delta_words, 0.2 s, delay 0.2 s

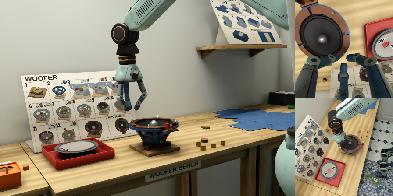R -63 172 1035, 3 100 0, -98 3 20, 17, tips 0 -20 145, 13 8 144, -13 8 144. Base. Camera 321, 0 14 99, 100 3 0

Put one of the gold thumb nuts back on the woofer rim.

R right 22 near 4 ccw 4 open 10t500498502i506503502m494503502 B500500500
